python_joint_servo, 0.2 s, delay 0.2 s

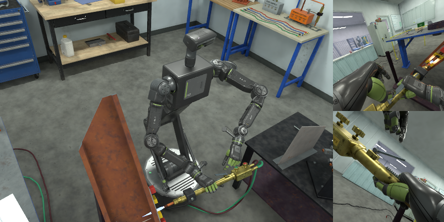R joints 21 27 -60 70 -86 -45 134, 577 -162 773, 80 7 -59, 59 0 81, 0, tips 76 59 100, 20 34 82, 6 28 75, -8 25 73, -19 25 74. L joints 81 24 -109 91 23 -13 88, 523 -83 926, 2 -50 -86, -76 55 -34, 18, tips 15 -24 125, 16 -70 126, 6 -44 74, -10 -41 66, -22 -39 60. Torso joints 464. Base. Camera 1083 -973 2141, -60 47 -65, 57 82 6
right.servo_j([0.373, 0.465, -1.054, 1.220, -1.506, -0.792, 2.332])
right.gripper.move(0.000)
right.move_thumb(0.076, 0.059, 0.100)
right.move_index(0.020, 0.034, 0.082)
right.move_middle(0.006, 0.028, 0.075)
right.move_ring(-0.008, 0.025, 0.073)
right.move_little(-0.019, 0.025, 0.074)
left.servo_j([1.410, 0.417, -1.897, 1.581, 0.407, -0.232, 1.531])
left.gripper.move(0.018)
left.move_thumb(0.015, -0.024, 0.125)
left.move_index(0.016, -0.070, 0.126)
left.move_middle(0.006, -0.044, 0.074)
left.move_ring(-0.010, -0.041, 0.066)
left.move_little(-0.022, -0.039, 0.060)
torso.move(0.464)
base.move(0.000, 0.000, 0.000)

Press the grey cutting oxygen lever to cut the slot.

right.servo_j([0.365, 0.476, -1.040, 1.252, -1.472, -0.775, 2.327])
right.move_thumb(0.068, 0.079, 0.089)
right.move_index(0.020, 0.031, 0.080)
right.move_middle(0.006, 0.029, 0.071)
right.move_ring(-0.008, 0.025, 0.070)
right.move_little(-0.016, 0.025, 0.068)
left.servo_j([1.409, 0.419, -1.895, 1.584, 0.405, -0.234, 1.531])
left.move_index(0.015, -0.069, 0.126)
left.move_little(-0.021, -0.039, 0.060)
